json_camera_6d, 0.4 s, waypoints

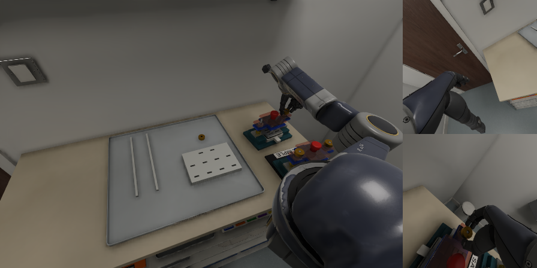R 363 -101 785, 1 72 69, 89 -33 33, 30, tips 15 24 124, 24 69 125, 6 70 125, -10 42 56, -22 42 51. L -561 226 134, 0 72 69, 57 57 -59, 96, tips 15 12 123, 21 -106 124, 4 -106 125, -13 -107 122, -28 -104 102. Base. Head -34 44. Camera 602, 0 -72 -70
{"right": {"position": [0.363, -0.101, 0.785], "rotation": [-0.464, -0.609, 0.643, 0.886, -0.327, 0.330], "gripper": 0.030, "thumb": [0.015, 0.024, 0.124], "index": [0.024, 0.069, 0.125], "middle": [0.006, 0.070, 0.125], "ring": [-0.010, 0.042, 0.056], "little": [-0.022, 0.042, 0.051]}, "left": {"position": [-0.561, 0.226, 0.134], "rotation": [0.825, -0.393, 0.406, 0.565, 0.573, -0.594], "gripper": 0.096, "thumb": [0.015, 0.012, 0.123], "index": [0.021, -0.106, 0.124], "middle": [0.004, -0.106, 0.125], "ring": [-0.013, -0.107, 0.122], "little": [-0.028, -0.104, 0.102]}, "base": [0.000, 0.000, 0.000], "head": [-0.601, 0.768]}

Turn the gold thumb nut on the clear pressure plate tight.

{"right": {"position": [0.362, -0.101, 0.786], "rotation": [-0.959, -0.195, 0.205, 0.283, -0.670, 0.687], "gripper": 0.032, "thumb": [0.015, 0.024, 0.124], "index": [0.024, 0.070, 0.125], "middle": [0.006, 0.070, 0.125], "ring": [-0.010, 0.041, 0.062], "little": [-0.021, 0.040, 0.056]}, "left": {"position": [-0.562, 0.225, 0.135], "rotation": [0.825, -0.393, 0.406, 0.565, 0.573, -0.594], "gripper": 0.096, "thumb": [0.015, 0.012, 0.123], "index": [0.021, -0.106, 0.124], "middle": [0.004, -0.106, 0.125], "ring": [-0.013, -0.107, 0.122], "little": [-0.028, -0.104, 0.102]}, "base": [0.000, 0.000, 0.000], "head": [-0.600, 0.768]}
